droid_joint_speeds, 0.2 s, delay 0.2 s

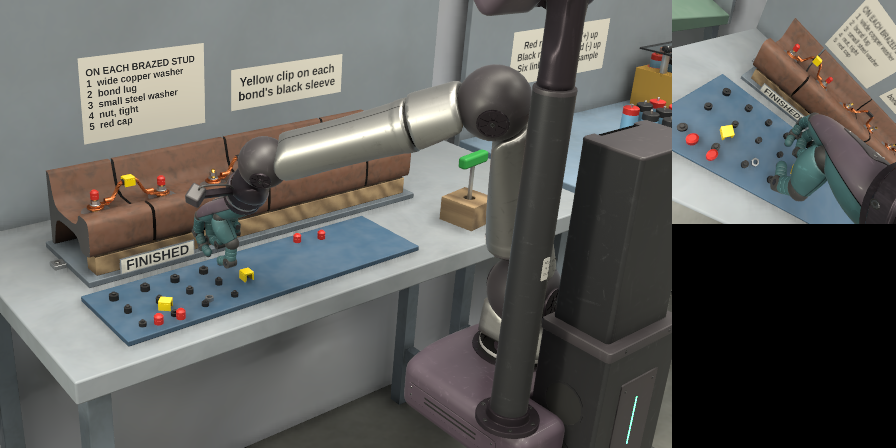R joints -96 23 -56 100 -11 39 51, 429 334 869, 0 -1 -100, 100 3 0, 13, tips 17 27 106, 17 67 108, 6 43 74, -10 40 66, -22 39 59. Torso joints 472. Base. Camera -711 1003 1539, 71 -57 -41, -61 -79 4

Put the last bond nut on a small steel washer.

[0.00, 0.01, 0.01, 0.00, 0.00, 0.00, 0.01, 0.86, 0.000, 0.000, 0.000, 0.000, 0.000, 0.000, 0.000, 0.000, 0.000, 0.000, 0.000, 0.000, 0.000, 0.000, 0.000, 0.000, 0.000, 0.000, 0.00]
